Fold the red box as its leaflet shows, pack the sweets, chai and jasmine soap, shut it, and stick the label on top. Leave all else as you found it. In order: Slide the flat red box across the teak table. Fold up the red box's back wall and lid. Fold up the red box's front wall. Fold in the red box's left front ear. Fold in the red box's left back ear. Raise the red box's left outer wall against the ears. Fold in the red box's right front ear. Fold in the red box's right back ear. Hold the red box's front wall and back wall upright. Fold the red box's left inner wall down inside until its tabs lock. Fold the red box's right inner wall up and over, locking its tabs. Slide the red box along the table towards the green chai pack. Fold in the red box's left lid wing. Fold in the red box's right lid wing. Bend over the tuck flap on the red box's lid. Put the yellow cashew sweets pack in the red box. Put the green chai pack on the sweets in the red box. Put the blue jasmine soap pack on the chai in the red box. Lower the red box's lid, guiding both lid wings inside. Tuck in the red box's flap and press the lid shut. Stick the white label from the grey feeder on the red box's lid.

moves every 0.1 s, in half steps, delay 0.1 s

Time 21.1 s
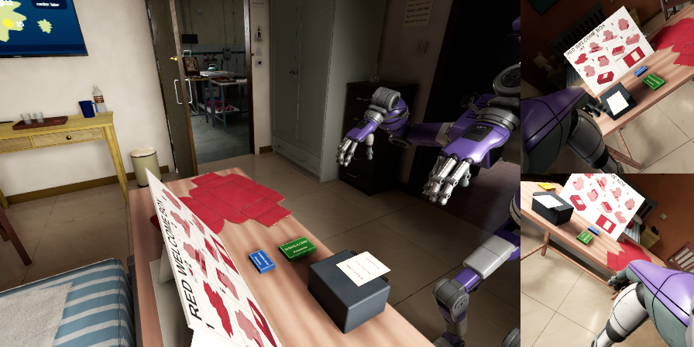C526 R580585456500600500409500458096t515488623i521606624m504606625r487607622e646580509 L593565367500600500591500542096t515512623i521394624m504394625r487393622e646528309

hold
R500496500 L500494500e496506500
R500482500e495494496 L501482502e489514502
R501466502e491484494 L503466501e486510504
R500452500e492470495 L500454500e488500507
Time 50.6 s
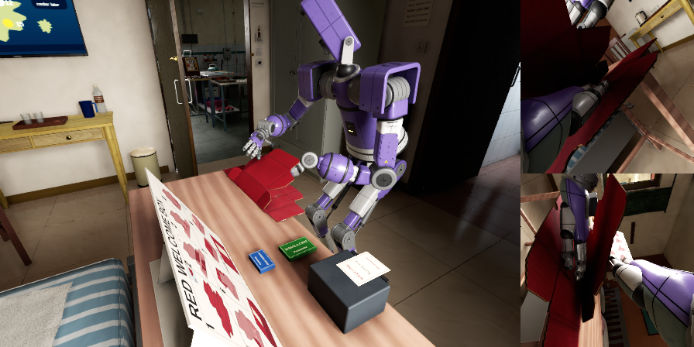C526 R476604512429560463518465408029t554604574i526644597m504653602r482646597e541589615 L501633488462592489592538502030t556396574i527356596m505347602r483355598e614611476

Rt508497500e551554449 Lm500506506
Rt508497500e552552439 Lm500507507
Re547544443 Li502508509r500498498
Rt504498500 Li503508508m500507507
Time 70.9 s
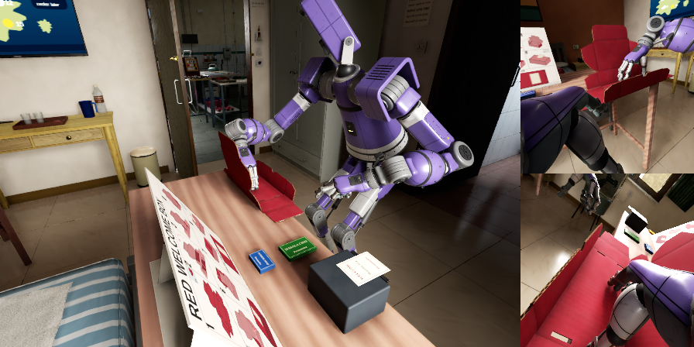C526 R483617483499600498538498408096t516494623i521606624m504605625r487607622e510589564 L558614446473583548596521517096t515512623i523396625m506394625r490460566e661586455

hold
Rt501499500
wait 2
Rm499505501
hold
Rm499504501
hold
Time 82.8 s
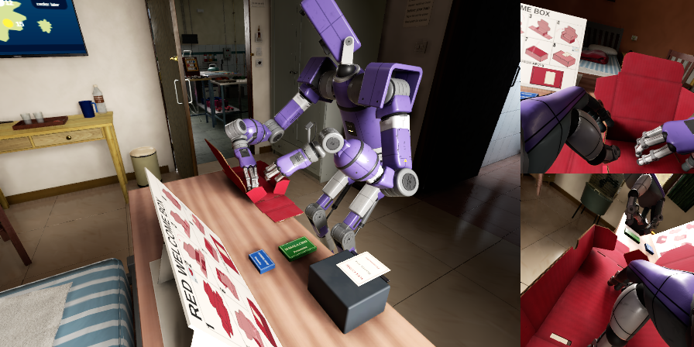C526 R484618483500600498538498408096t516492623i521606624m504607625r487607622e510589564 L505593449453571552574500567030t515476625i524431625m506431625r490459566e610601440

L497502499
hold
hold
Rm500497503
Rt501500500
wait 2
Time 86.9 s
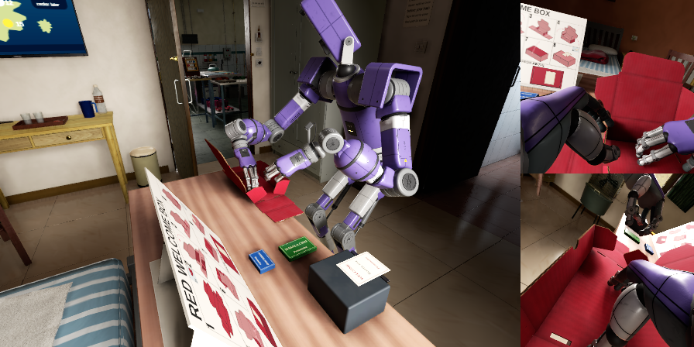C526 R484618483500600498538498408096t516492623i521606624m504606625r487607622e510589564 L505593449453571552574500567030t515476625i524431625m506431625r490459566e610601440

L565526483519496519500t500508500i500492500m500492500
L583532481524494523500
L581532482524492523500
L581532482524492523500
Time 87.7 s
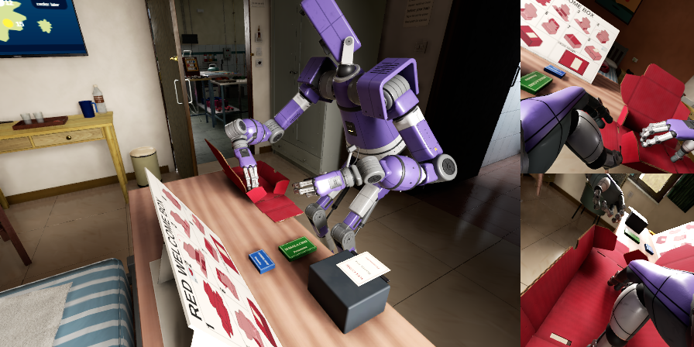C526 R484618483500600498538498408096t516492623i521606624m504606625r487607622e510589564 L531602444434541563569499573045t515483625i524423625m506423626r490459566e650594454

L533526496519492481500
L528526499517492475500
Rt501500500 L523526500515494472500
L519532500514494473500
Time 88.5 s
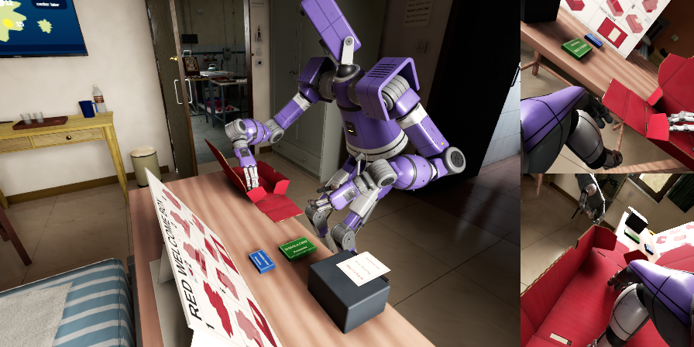C526 R484618483500600498538498408096t516492623i521606624m504606625r487607622e510589564 L543614443439544565556466576046t515483625i524423625m506423626r490459566e656591456

L453544482501500497500
L433524469
L424502462
L445470473
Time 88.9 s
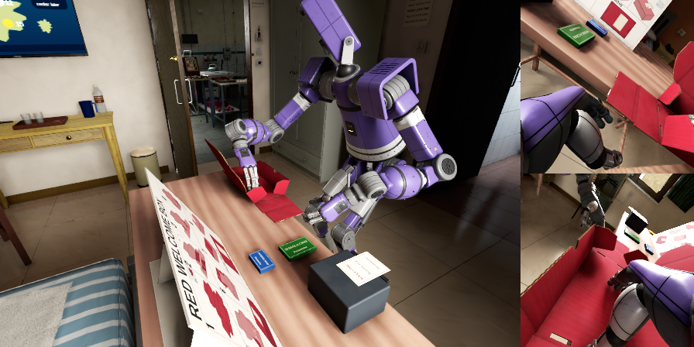C526 R484618483500600498538498408096t516492623i521606624m504606625r487607622e510589564 L534624440440545566555463575046t515483625i524423625m506423626r490459566e647596453

L476444489496502500500
L494438501489510505500
L498446504484518508500
L496456505479524511500
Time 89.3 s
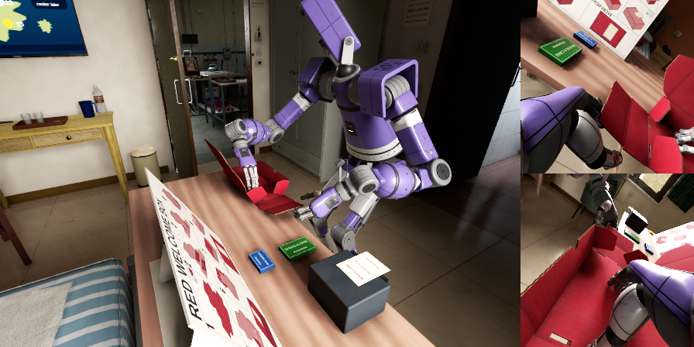C526 R484618483500600498538498408096t516492623i521606624m504606625r487607622e510589564 L527615436441547566557466575046t515483625i524423625m506423626r490459566e641596447

Rm499496503 L495462503475528513500e500482469
L491474501474528514500
L487482499474528514500
L486486497475528513500
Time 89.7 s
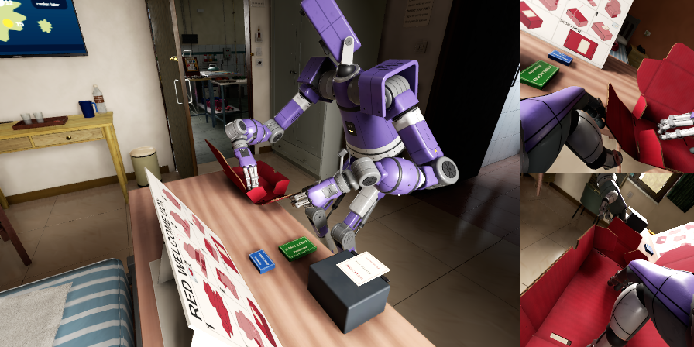C526 R484617483500600497538498408096t516492623i521606624m504606626r487607622e510589564 L527608437450554568573484567046t515483625i524423625m506423626r490459566e640593440

Rt501500500 L485486495474530514500i500499500
Rt500501500m500497501 L483488496474528514500
L483488496474528511500
L483488496474530511500
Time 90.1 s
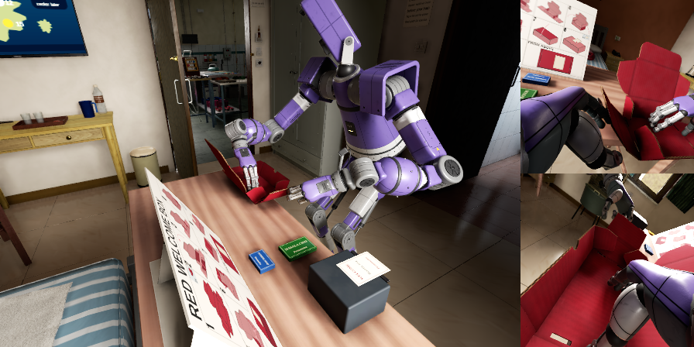C526 R484617483500600497538497408096t516492622i521606624m504606626r487607622e510589564 L524605437458562566586503552045t515484625i523424625m506423626r490459566e638589434

L485490498472530513500i500498501
L487492501474528514500i500497501
Rm500496502 L488492503474528514500i500497500
L488492503475528513500
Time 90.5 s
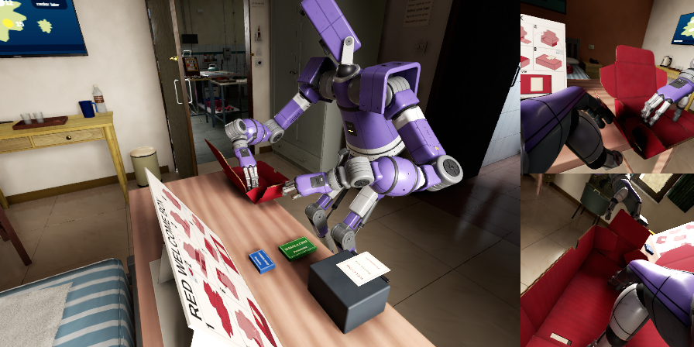C526 R484618483500600498538498408096t516492622i521606624m504607625r487607622e510589564 L522603437465571561593519531046t515484625i523423626m506423626r490459566e633587429

L488492503474530511500
L488492503472530513500i501499500
L488490503472530513500
L488490503474528514500i501500500
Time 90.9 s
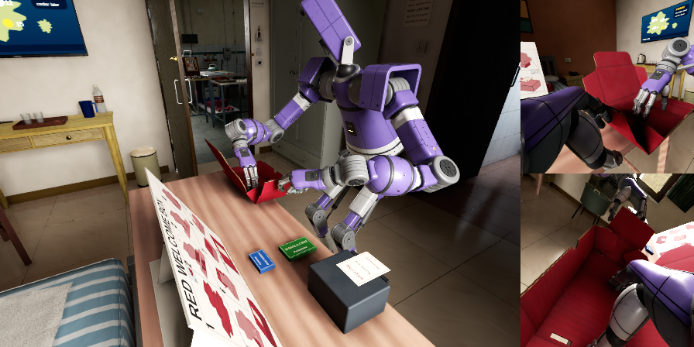C526 R484618483500600498538498408096t516492622i521606624m504607625r487607622e510589564 L520601437470579554595532506047t515484625i523421625m506423626r490459566e628586426

L488492503475528513500i501501500
L489494505474528511500
L487492506474528511500
L487492506472530513500
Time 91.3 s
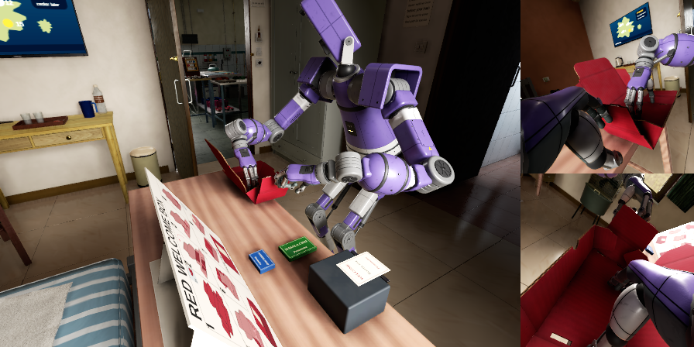C526 R484618483500600498538498408096t516492622i521606624m504607625r487607622e510589564 L518600438473585544590539480046t515484625i524422625m506423626r490459566e622586423

Rt499500500 L488492507474530514500
L488492507475528513500
L486490511474528511500i499500500
L483490515472528513500
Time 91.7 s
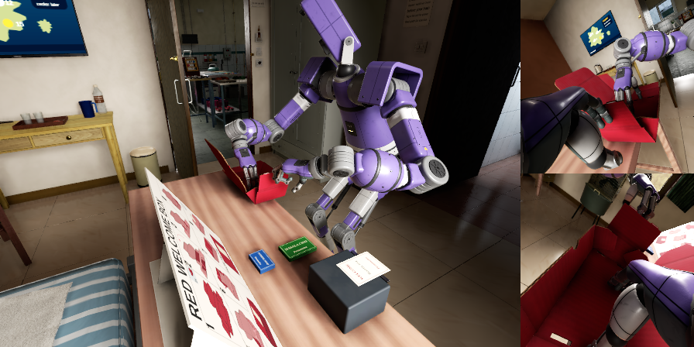C526 R484618483500600497538498408096t516492622i521606624m504607625r487607622e510589564 L516598439472590533579541454046t515484625i524423625m506423626r490459566e616585421

L481490522472530513500
L480492524474530511500
L480494524475526513500
L482516521485516510500
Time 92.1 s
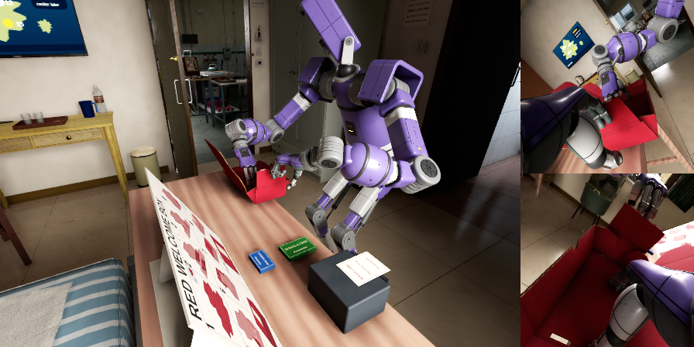C526 R484618483500600497538498408096t516492622i521606624m504607625r487607622e510589564 L512596442470593521563536432046t515484625i523423625m506423625r490459566e609583419

L486538516
Rm501496502 L487550520
L484548527m500499500
L480542532
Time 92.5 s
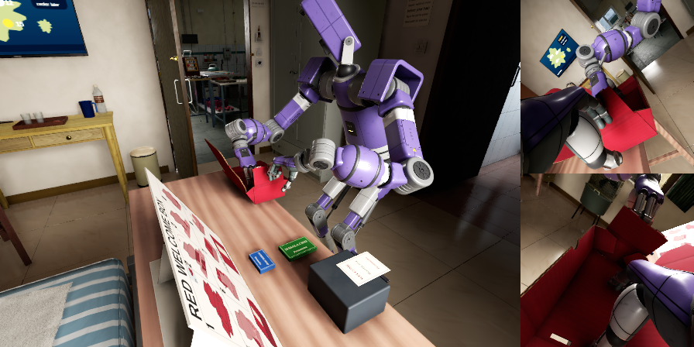C526 R484618483500600497538498408096t516492622i521606624m504606625r487607622e510589564 L509602447467593517557534425045t515484625i523423625m506423625r490459566e606586422

L480538536
L485526526i501495501m500499500
Li502492501
Li502489501
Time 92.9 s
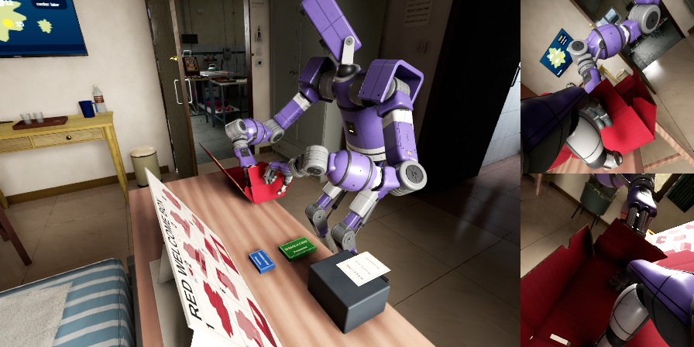C526 R484618483500600497538498407096t516491622i521606624m504606625r487607622e510589564 L506607452466592518557535426041t515484625i522430624m506424625r490459566e604589425

Li503488502m501496501
Li503486502
Li503485502
Li503484501m500496501
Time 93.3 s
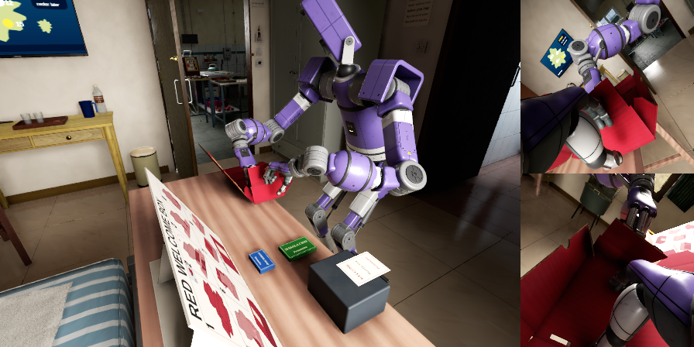C526 R484618483500600497538498407096t516491622i521606624m504606625r487607622e510589564 L506607452466592518557535426042t515484625i523429625m507424625r490459566e604589425

Li503483501
L496514509i503482501
Li503481501m500496501
Li504480501
L499510506498502497500i504479501
L508494486496502493500i504478501
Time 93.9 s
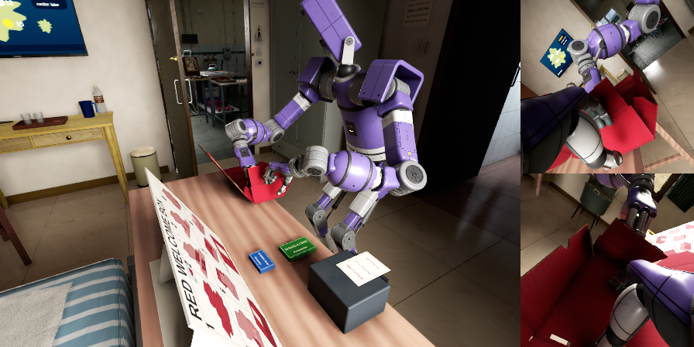C526 R484618483500600497538498407096t516491622i521606624m504606625r487607622e510589564 L506607451466592518557535426043t515484625i523428625m507423625r490459566e604589425

L518474468493502488500i504478500
L522452456491500489500i503481499m500501500
L521440454489500490500i501492498m500502499
L515432464485500488500i499502500m500503500
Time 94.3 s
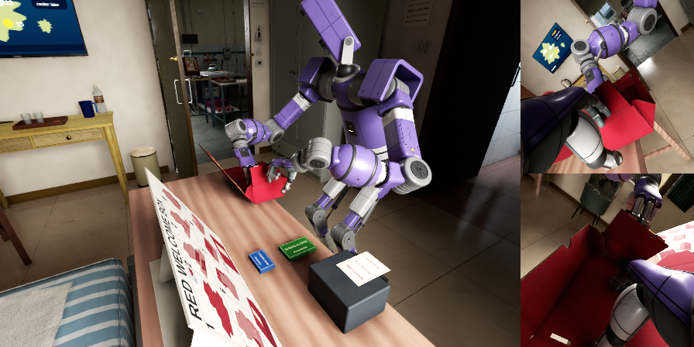C526 R484618483500600497538498407096t516492622i521606624m504607625r487607622e510589564 L510601445472595513558528423055t515484625i527407625m507420626r490459566e604585421

L508426476483498485500i499506501m500502500
Rm500496501 L503420489479496482500i498509501
L500424496477496482500i498511500
L499448498483498487500i498509500
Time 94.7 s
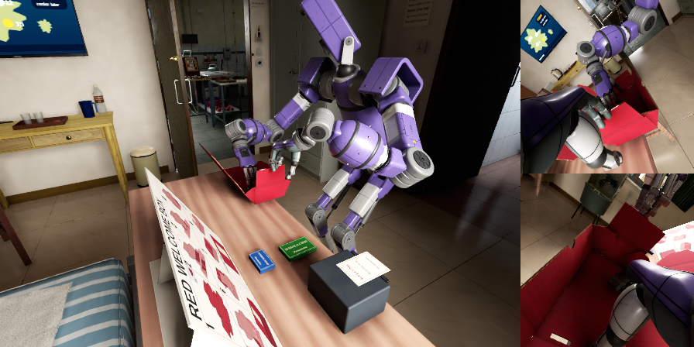C526 R484618483500600498538498407096t516492622i521606624m504607625r487607622e510589564 L512585440482598500561511422050t515484625i525415626m507423626r490459566e599575414

Rm500496502 L497484499494500494500i499506500
L499500498
hold
Rm500496503
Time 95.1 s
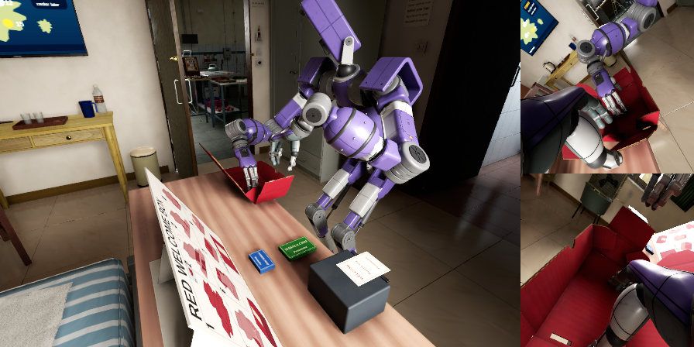C526 R484618483500600498538498408096t516492622i521606624m504607625r487607622e510589564 L513581440486599495562505422046t515484625i524423626m507423626r490459566e594570412

hold
L497502499
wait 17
Rm500496501
hold
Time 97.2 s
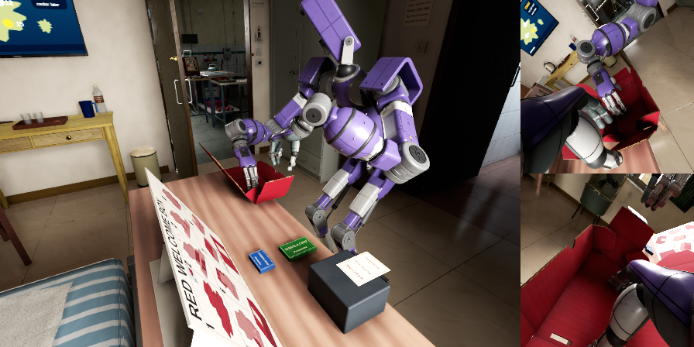C526 R484618483500600497538498408096t516492622i521606624m504606625r487607622e510589564 L512581440486599495562505422046t515484625i524423626m507423626r490459566e594570412

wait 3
Rm501496502
hold
Rm501496503
hold
Rm500496503
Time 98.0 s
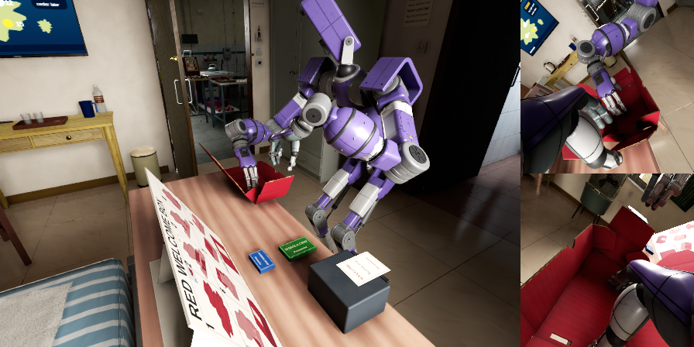C526 R484618483500600498538498408096t516492622i521606624m504607625r487607622e510589564 L512581440486599495562505422046t515484625i524423626m507423626r490459566e594570412

hold
hold
hold
Rm500496502
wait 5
Rm500496501
hold
hold
hold
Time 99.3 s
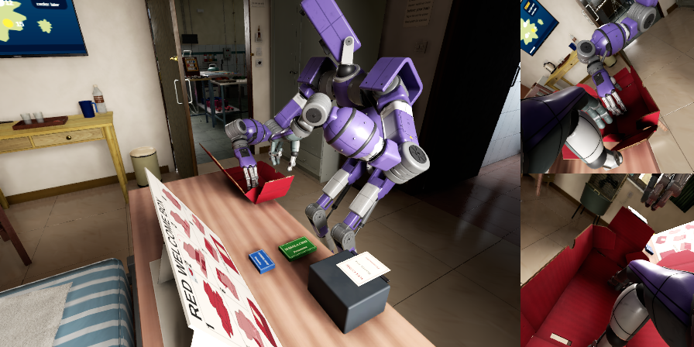C526 R484618483500600498538498408096t516492622i521606624m504606625r487607622e510589564 L512581440486599495562505422046t515484625i524423626m507423626r490459566e594570412

hold
hold
Rm500496502
hold
hold
Rm500496503
hold
hold
Rt501500500
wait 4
Rt500503502i500499500m500496501 L494504506
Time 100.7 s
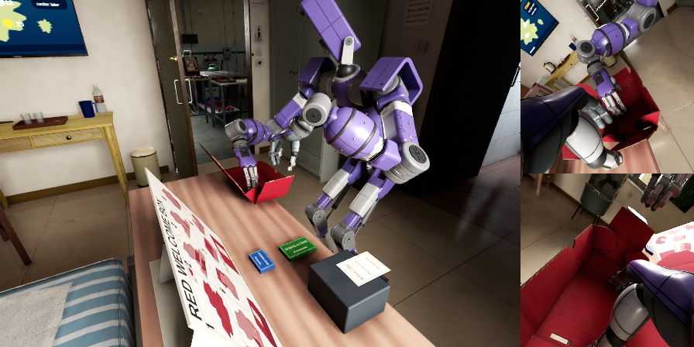C526 R484618483500600497538498408096t516492622i521606624m504606626r487607622e510589564 L512581440486599495562505422046t515484625i524423626m507423626r490459566e594570412

Rt499514503i500494501m500493500r500494500 L474514538t500506500i500494500m500494500
R502520503t499518502i500489501m500488500r500488500 L451526573499500498500t500511500i500489500m500489500
R503508501t500516501i500486500m500487500r500489500 L442540588498500497500t500516500i500484500m500484500
R503492501506502499500t500516501i500487500m501485501r500489500 L444552584499498494500
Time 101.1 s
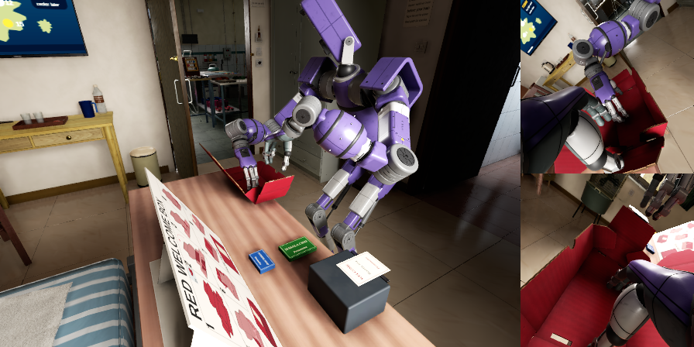C526 R484617483499600499538500408091t515495624i521598625m503605624r488598622e510589563 L506584450487599495562504421062t515492625i524414626m507414626r490459566e588573415

R498476520505512492500t500513500i500487500m501486501r500488500 L450566574499496494500
R493460545503524486500t500510500i500486500m500487500r500489500 L458576562498494497500
R485458563503530482500t500509500i500487500m500488500r500488500e501500539 L470590547498494497500
R479466565503530482500t500510500i500488500m500488500r500488500 L479594530500496496500
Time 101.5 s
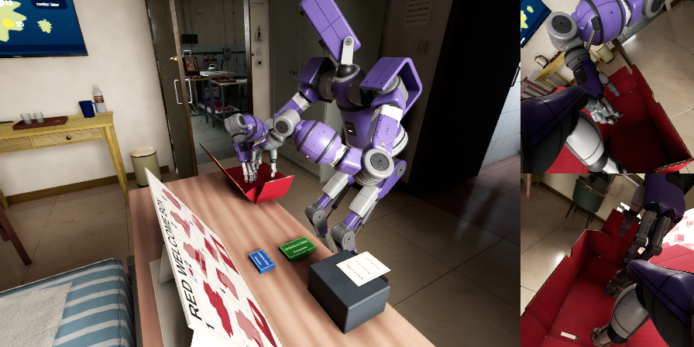C526 R483612489506600501527500404054t515513624i521579625m504586625r488584622e509588566 L497599464491599493564500424080t515501625i524405626m507406626r490459566e578579424

R477470564502528480500t500509500i500496500m500488500r500488500 L488592515
R471472567503530482500t500503500i500496500m500490500r500495500 L496586505
R471474567503530482500t501514497i500490498m500496499r500496500 L502556499498498501500
R474478564503530482500t500499500i500499500m500499500 L502530496
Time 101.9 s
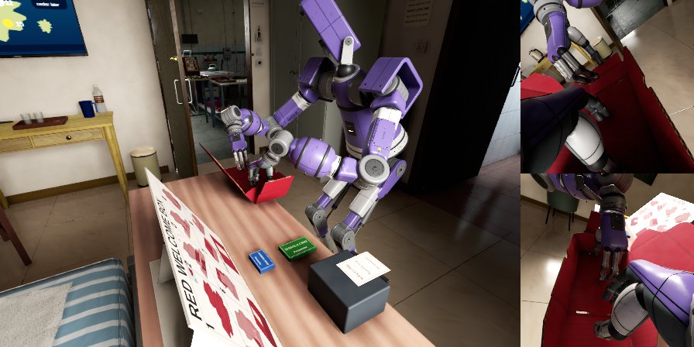C526 R479606503519598500506499400034t515522624i521570625m504571625r488572622e510588575 L495616467493600493565499424080t515501625i524406626m507406626r490459566e579585429

R483488548498532482500t500504500i500499500m500498500 L505524492
R496500528493534485500t501517495i500492498m500492499 L505530492
R503506517490536487500t500501500i500501500m500500501 Lt500499500m500501500
R505508516490536487500t500493501i500504501m500501500 Lt500489501i499505501m500506500r500500498
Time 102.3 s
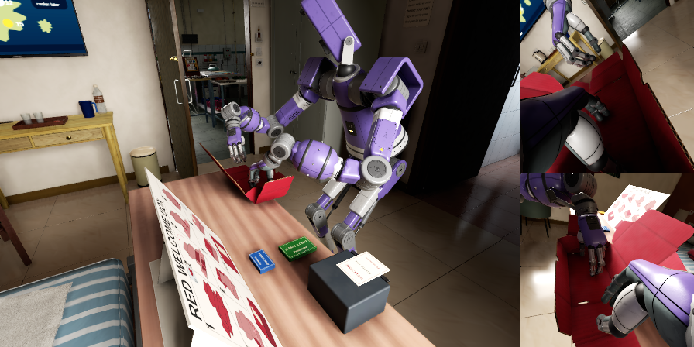C526 R477603511530595491482497402014t516535622i521563624m504567624r488570622e513588583 L495617467491599494566501425081t515501625i524405626m507406626r490459566e581586429

R505508516490538487500m500503501 Lt501479501i499511501m499510499r500500497
R505508516490538487500t500495501 L503530493t501476500i499512501m499511499
R505508516492536486500 Lt501480500m500505500r500500497
R505508516492536486500 Lt501487500i500509501m500498500r500500497
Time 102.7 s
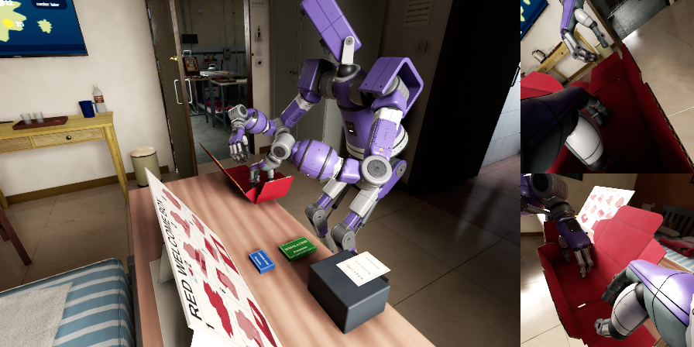C526 R479604514533591476456492410030t515525624i521569625m504570625r488570622e521593590 L495617467492599493566500425072t514497625i524404625m506416625r490459563e581586429

R506510517490536487500e553526516 Lt501493500i500508500m500495500r500500497
R507510519490536487500 Lt501497500i500506500m500494500r500500497
R507510519490536487500 Lt501500500i500505500m500495500
R508508516490536487500 Lt501501500i500504501r500499498
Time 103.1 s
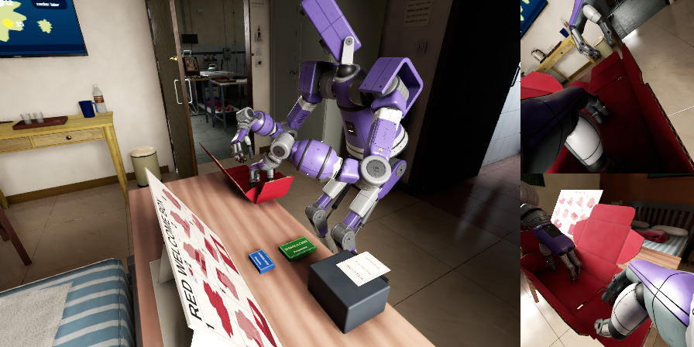C526 R481605518533586461434491425030t515524624i521569625m504570625r488570622e532598594 L495617467492599493566500425072t514494625i524404625m506411625r490459559e580586430

R511510517490536487500 Lt501502500m500498500r500499500
R510510520490536487500 Lt501503500i500503501m500498500r500500502
R510510520490536487500 Lr500501503
R511510517490536487500 Lt501504500i500502501r500501503
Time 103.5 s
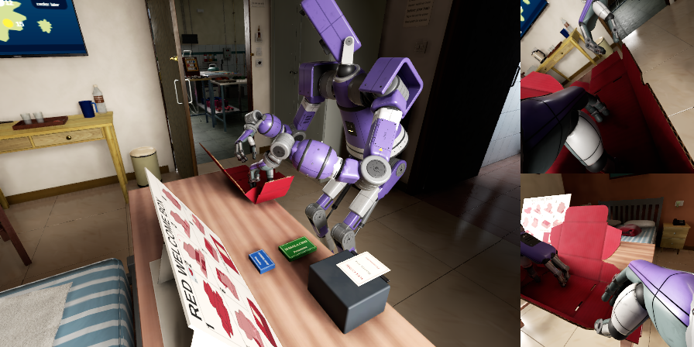C526 R483607521528579446416493446030t515524624i521569625m504570625r488570622e545602596 L495617467492599493566500425074t514495624i524405625m506408625r490459560e580586430

R512510516492536486500 Lm500499500
R514512515492534486500 Lr500500502
R516512507491530489500e562516475
R519512493492526491500 Lr500500502
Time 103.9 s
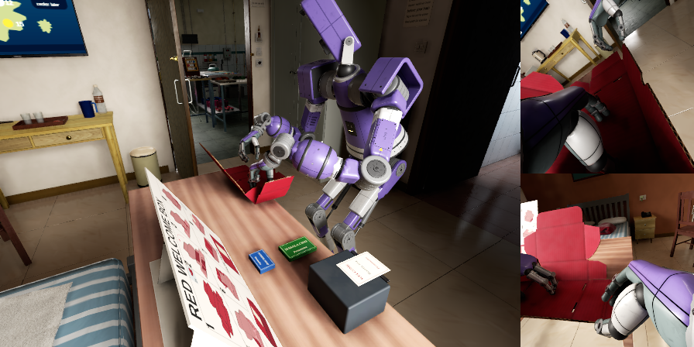C526 R486608524520573435405498469030t515524624i521569625m504570625r488570622e558605595 L495617467492599493566501425074t514495625i524405625m506407625r490459563e580586430

R525514468497516495500
R524514447501506497500e521506477 Lt501504500
R497510446e480502491
R464504457500498500500e447502491
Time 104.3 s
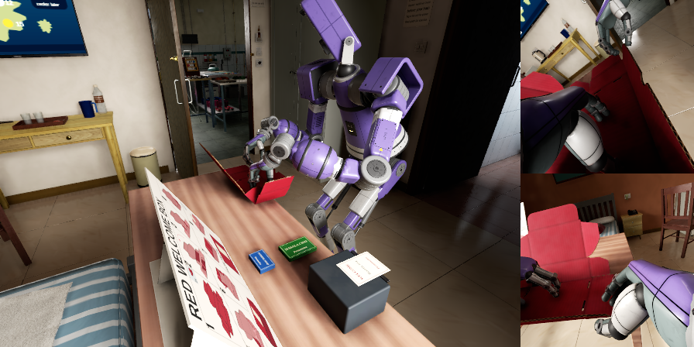C526 R490611517515571431402500478030t515524624i521569625m504570625r488570622e567608589 L495617467492599493566500425074t514495625i524405625m506407625r490459564e580586430

R450502458500490500500
R454502449500482500500
R471502443500472500500 L505530492
R484502441500464500500
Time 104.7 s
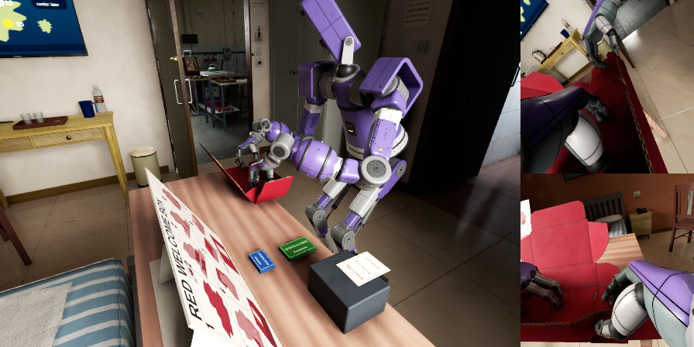C526 R482611508521571433405500470030t514524624i521569625m504570625r488570622e554608586 L495617467491599493566501425074t514495625i524405625m506407625r490459564e580586429

R501502445500462500500t501500501
R513502449500462500500
R525502456500462500500
R535500462500462500500t502500500
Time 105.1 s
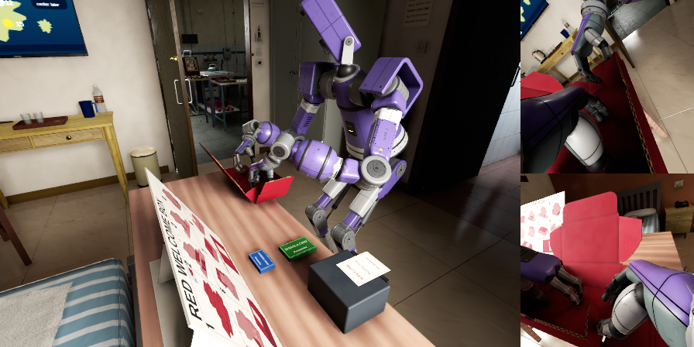C526 R484611498539571441417500445030t514525625i521569625m504570625r488570622e540606582 L495617467492599493566501425074t514495625i524405625m506407625r490459564e580586429

R546500471500462500500t502499500
R550502478500464500500
R533502489499478498500
Rt501498500
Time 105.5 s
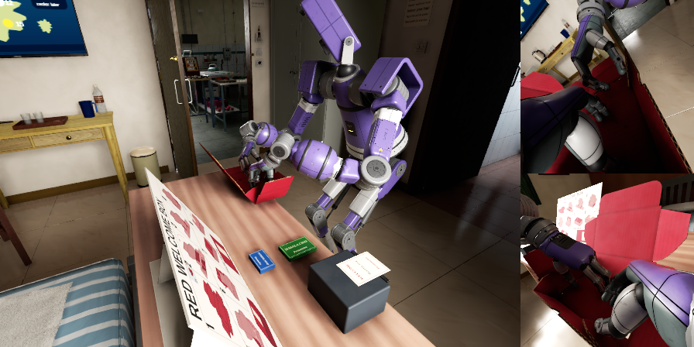C526 R494611493553571453434500425029t515526624i521569625m504570625r488570622e535604581 L495617467492599493566501425074t514495625i524405625m506407625r490459564e580586429

hold
R499502498500500500500
Rt500497500
hold
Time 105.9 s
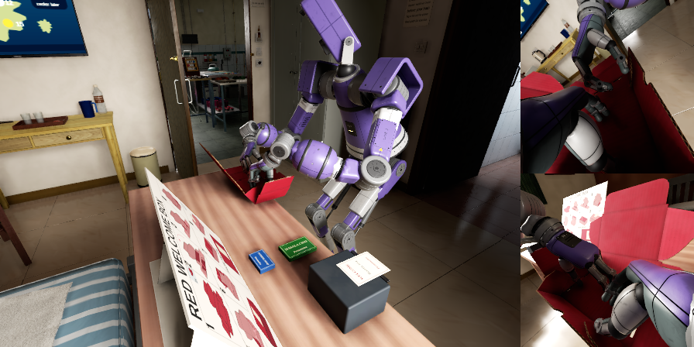C526 R494611493554571454435500424029t516525624i521569625m504570625r488570622e535604580 L495617467492599493566500425074t514495625i524405625m506407625r490459564e580586429

hold
hold
R496502498
R496504498
Rt499498501
